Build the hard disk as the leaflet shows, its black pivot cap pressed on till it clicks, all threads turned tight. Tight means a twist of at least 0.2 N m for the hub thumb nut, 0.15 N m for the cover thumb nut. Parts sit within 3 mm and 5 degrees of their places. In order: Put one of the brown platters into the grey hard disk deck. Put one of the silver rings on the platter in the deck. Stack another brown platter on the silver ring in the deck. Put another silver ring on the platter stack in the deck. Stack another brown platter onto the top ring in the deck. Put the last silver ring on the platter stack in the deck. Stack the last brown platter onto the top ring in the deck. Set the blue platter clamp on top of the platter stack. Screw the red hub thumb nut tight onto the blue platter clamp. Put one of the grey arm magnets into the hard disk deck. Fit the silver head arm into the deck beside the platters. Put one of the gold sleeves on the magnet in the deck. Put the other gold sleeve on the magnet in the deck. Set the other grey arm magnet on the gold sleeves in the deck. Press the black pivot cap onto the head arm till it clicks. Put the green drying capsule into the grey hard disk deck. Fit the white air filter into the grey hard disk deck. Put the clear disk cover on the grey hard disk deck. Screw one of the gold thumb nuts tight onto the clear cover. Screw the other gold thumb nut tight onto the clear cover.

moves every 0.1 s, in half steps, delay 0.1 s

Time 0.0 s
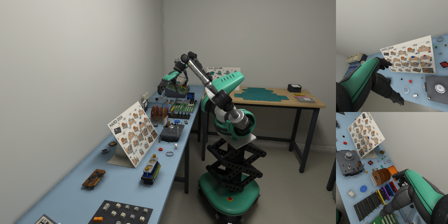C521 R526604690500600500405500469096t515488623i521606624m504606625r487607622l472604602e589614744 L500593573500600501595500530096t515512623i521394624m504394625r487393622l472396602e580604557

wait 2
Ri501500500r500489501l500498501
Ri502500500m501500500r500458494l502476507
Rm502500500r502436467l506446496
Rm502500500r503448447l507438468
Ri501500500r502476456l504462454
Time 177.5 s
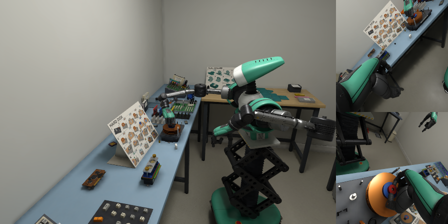C521 R503668603500600501536501407012t517527606i518565608m507543569r490540562l479540556e562618660 L562635475500600500587500451038t515490625i515417626m506457574r490460566l478461559e663605455

R501498502499614502500m500500497r500500497l500501498
R502498501498606501500e552460565
R502498501498594501500m500500497r500501498l500501498
R502498499498586499500
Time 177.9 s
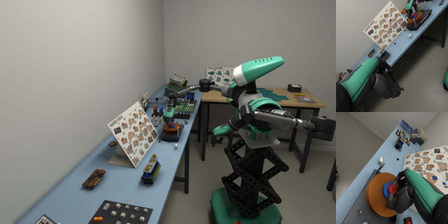C521 R503668604500600501459501409011t517528607i517565608m507543566r491540558l479540553e574613679 L562635475500600500587500451038t515490625i515417626m506457574r490460566l478461559e663605455

R502498499498582499500e516456509
R505498497500580500500m500501499r499501499l500501499
R505500497502580501500e496486491
R503498497502590501500
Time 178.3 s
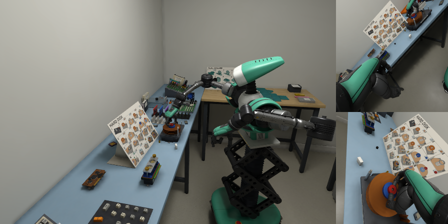C521 R503668605501600500414501448012t516528607i517565608m507544564r490541557l478541552e578605681 L562635475500600500587499451038t515490625i515417626m506457574r490460566l478461559e663605455

R503498497502602501500m500501499r500501499
R503498497502610501500
R501498496502614501500
R501498496502614501500
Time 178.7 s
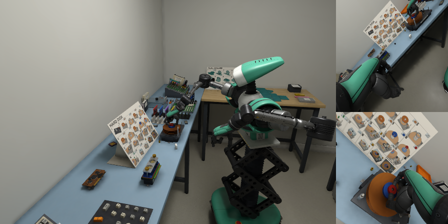C521 R504668605501600499402501521012t516528607i517565608m507545563r490542556l478542551e573603674 L562635475500600500587499451038t515490625i515417626m506457574r490460566l478461559e663605455

R501498496502614501500e452486401
R501498496502614499500
R499498496502614499500e462510400
R499500496502614499500e475500401
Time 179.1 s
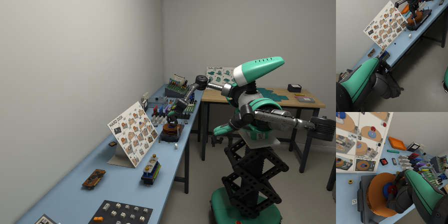C521 R504668604500600499450501587012t516528607i517565608m507545563r490542556l478542551e563602656 L562635475500600500587499451038t515490625i515417626m506457574r490460566l478461559e663605455

R499500496502614499500e482490395
R499498496502614499500
R499498498502612501500e488534426
R499500498500576500500
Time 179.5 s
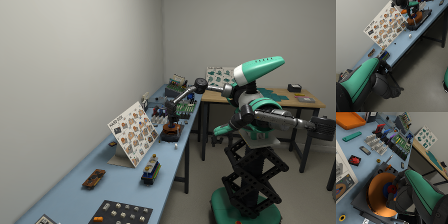C521 R505668604500600500531500595012t516528606i517565609m507545563r490542556l478542551e558603636 L562635475500600500587500451038t515490625i515417626m506457574r490460566l478461559e663605455

R499500498501532498500
hold
hold
Rt502504498i501493496r500501499
